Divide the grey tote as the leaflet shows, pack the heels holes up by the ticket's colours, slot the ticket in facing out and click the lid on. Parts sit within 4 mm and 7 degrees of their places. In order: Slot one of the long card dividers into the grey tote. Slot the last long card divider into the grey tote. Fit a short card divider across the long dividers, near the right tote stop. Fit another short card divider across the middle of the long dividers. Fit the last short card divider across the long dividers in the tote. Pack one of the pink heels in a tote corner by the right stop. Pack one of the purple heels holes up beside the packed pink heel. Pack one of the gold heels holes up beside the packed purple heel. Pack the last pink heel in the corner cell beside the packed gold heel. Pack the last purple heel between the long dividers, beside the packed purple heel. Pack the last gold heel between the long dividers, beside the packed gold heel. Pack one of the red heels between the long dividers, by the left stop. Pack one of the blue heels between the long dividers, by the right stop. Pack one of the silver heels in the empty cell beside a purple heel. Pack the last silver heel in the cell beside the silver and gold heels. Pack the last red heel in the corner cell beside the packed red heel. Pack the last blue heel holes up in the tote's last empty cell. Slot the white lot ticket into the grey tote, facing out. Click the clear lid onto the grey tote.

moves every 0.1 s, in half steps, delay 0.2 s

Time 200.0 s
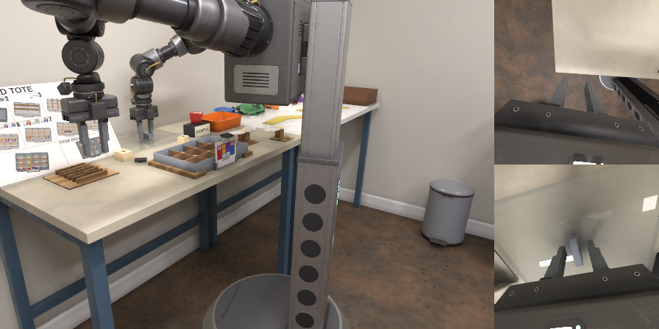C519 R393600624500600500558500581040e446500634 L410564455500600500570500572032e428478401

hold
hold
R501496502
R501480502
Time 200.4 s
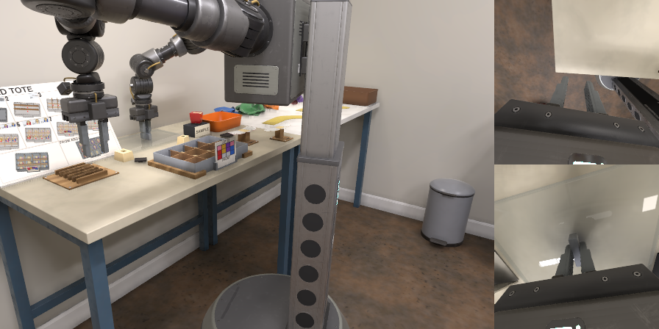C519 R393600624500600500558500581013e446500634 L410564455500600500570500572032e428478401

R500458500
R501434497
R507420496
R512412492
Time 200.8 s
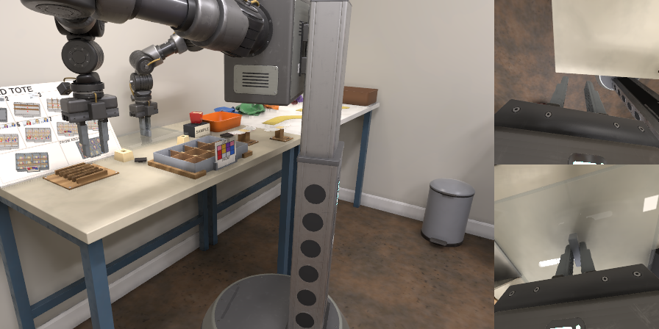C519 R393593624500600500558500581013e446495636 L410564455500600500570500572032e428478401

R519410488
R531416480e520434523
R544422472e525436526
R561438460e525450528
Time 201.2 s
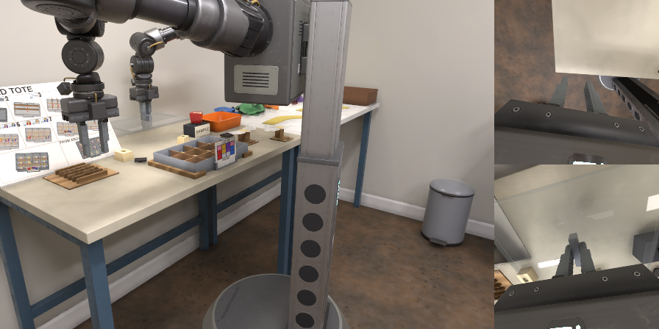C519 R396578622500600500558500581013e449485640 L410564455500600500570500572032e428478401

R574454450e526464530
R587476442e520480525
R591490436e514490517
R592498434e507496508
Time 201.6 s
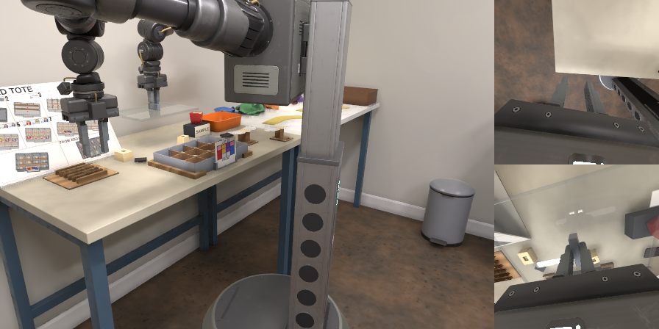C519 R411566612500600501558500581013e455474647 L410564455500600500570500572032e428478401

R591500428e499496498
R588502425e489502485
R584502421e481500472
R582500420e474498458
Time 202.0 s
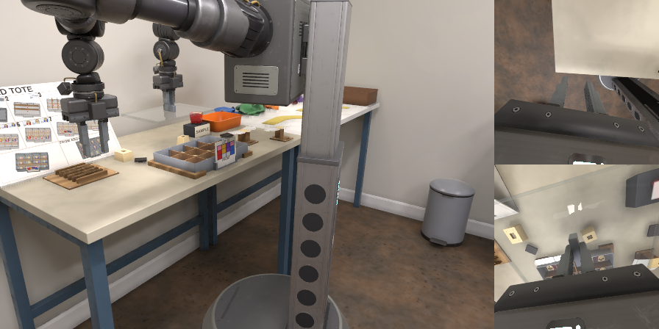C519 R428566598500600501558500581013e455473646 L410564455500600500570500572032e428478401

R581500418e469498447
R578502415e463498430
R578506415e461504420
R570512422e463508415
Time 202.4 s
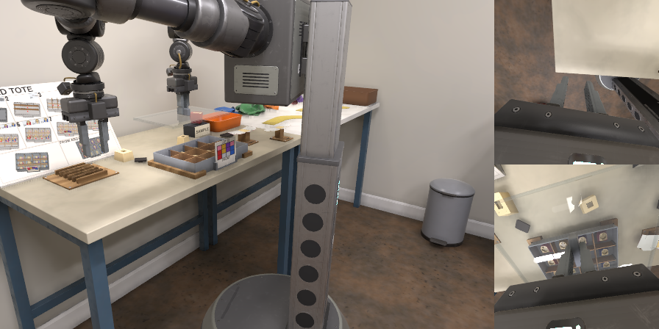C519 R444566581500600501558500581013e449473636 L410564455500600500570500572032e428478401

R561520433e467518420
R542526453498500501500e477520438
R523526474e486514462
R508518491e495504483
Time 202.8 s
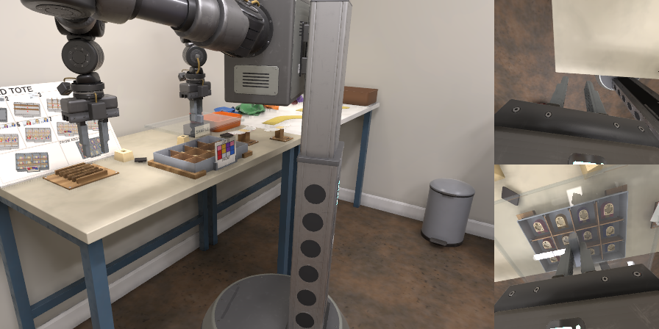C519 R456570567500600500558500581013e442476620 L410564455500600500570500572032e428478401

Re500498492
hold
hold
R504516499
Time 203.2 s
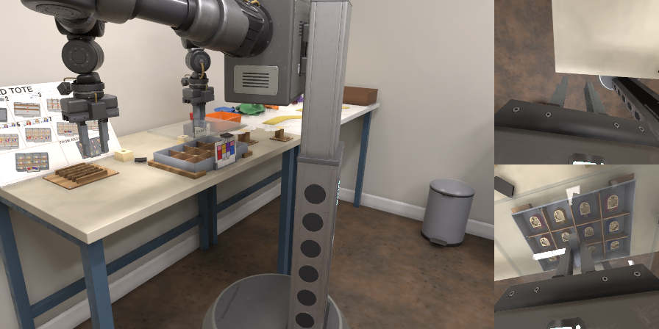C519 R457572566500600500558500581013e441476618 L410564455500600500570500572032e428478401

R506538498
R509558495
R510566493
R510562493
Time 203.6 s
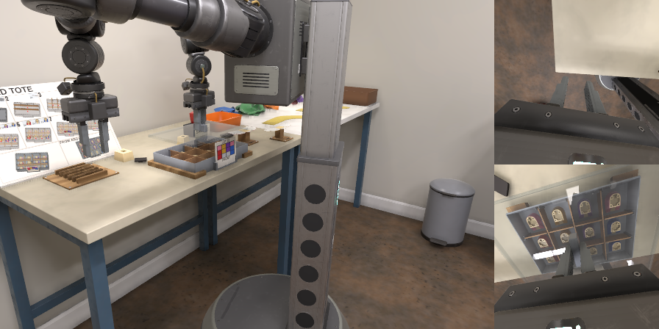C519 R458579566500600500558500581013e440483616 L410564455500600500570500572032e428478401

R509548495
R506534498
R502530499
R501528502
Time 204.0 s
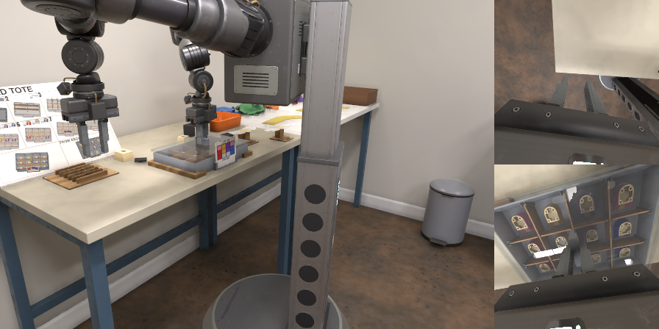C519 R459590564500600500558500581013e438494614 L410564455500600500570500572032e428478401

R501534502
R501536502
hold
hold
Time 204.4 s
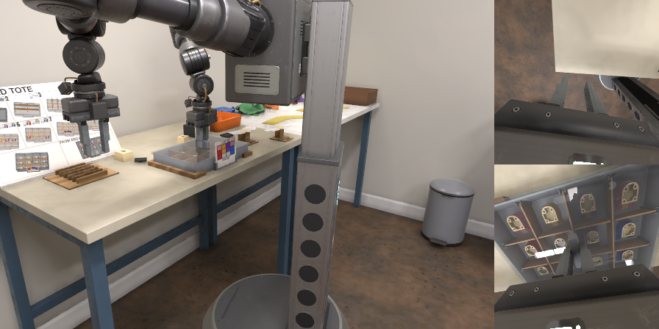C519 R459591564500600500558500581014e438495614 L411564455500600500570500572032e428478401

R501518502
R501510502
R501502502
R501496502
R501494502
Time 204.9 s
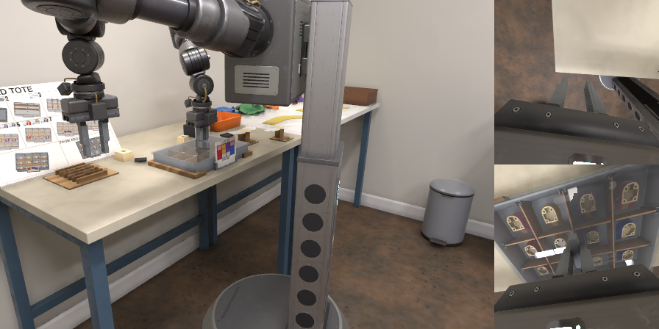C519 R459591564500600500558500581014e438496614 L411564455500600500570500572032e428478401

hold
hold
hold
R500498500
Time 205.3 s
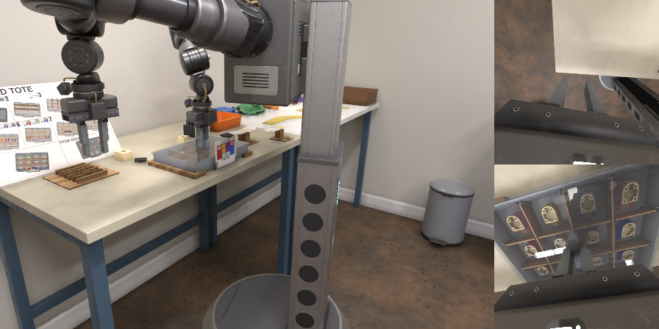C519 R459591564500600500558500581013e438495614 L410564455500600500570500572032e429478401

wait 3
R502498499500500500520
hold
R503496501
hold
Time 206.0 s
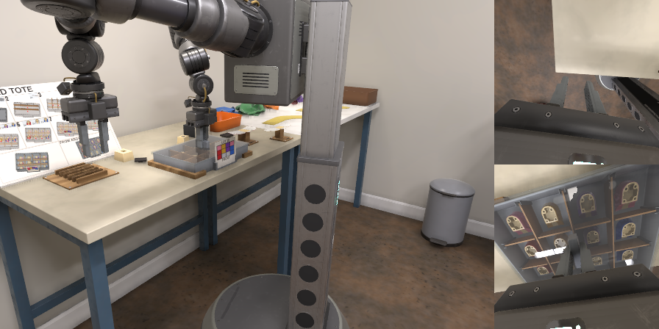C519 R459591564500600500558500581013e438495614 L410564455500600500570500572032e428478401

hold
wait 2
R500502500
R500500500
R500486500
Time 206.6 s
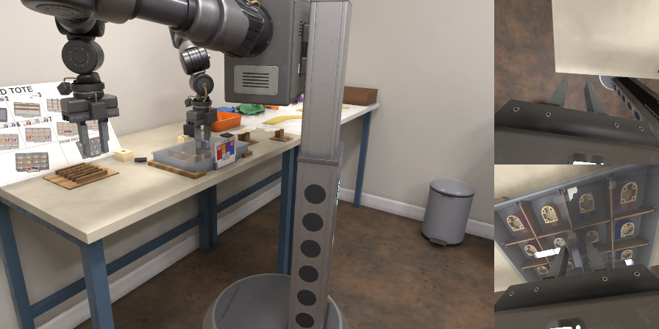C519 R460591564500600500558500581033e438495614 L410564455500600500570500572032e428478401

R500464500
R501442504
R501428510
R501430531
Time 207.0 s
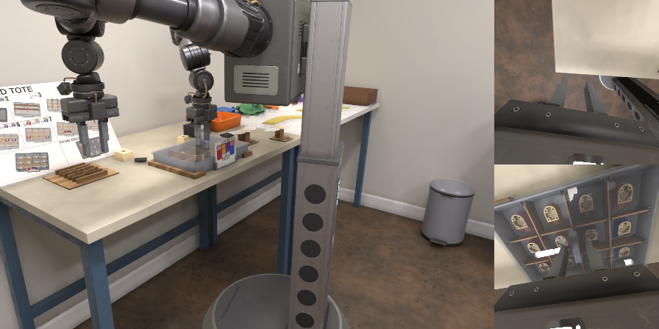C519 R459585565500600500558500581033e439489614 L410564455500600500570500572032e428478401

R501438558
R502452581
R504458593
R504464595e557462608
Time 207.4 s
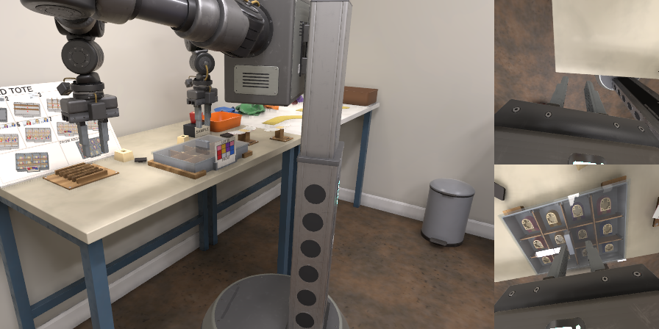C519 R460572575499600500558500581033e444477627 L410564455500600500570500572032e429478401

R503468591e565440593
R502476573e560420557
R501484550e545418524
R500490527e526446504
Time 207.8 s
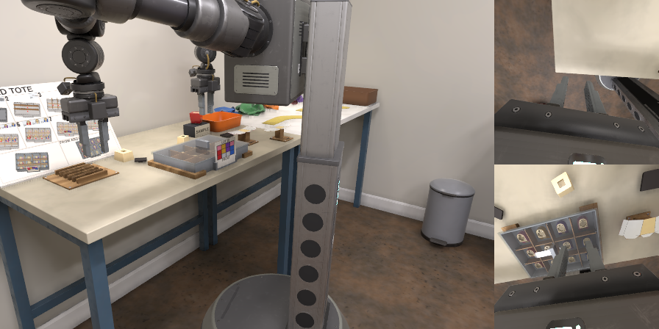C519 R461566592500600500558500581033e456466644 L411564456500600500570500572032e429478401

Re511476501
hold
hold
hold
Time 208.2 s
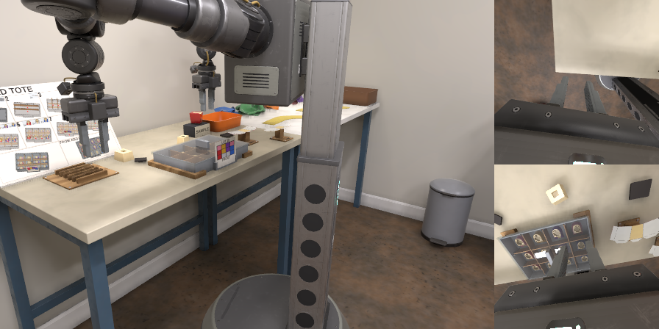C519 R461564596500600500558500581033e459459645 L410564455500600500570500572032e429478401

hold
hold
hold
hold
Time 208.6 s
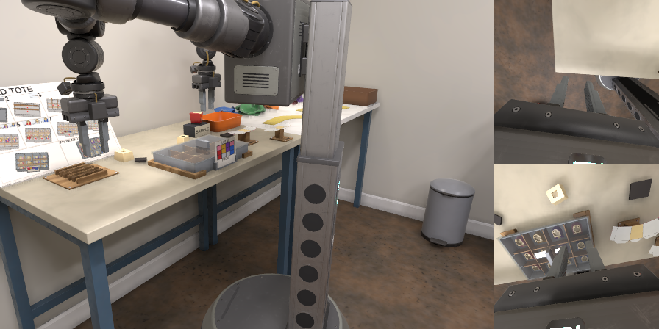C519 R461564596500600500558500581033e459459645 L411564455500600500570500572032e429478401

hold
hold
hold
hold
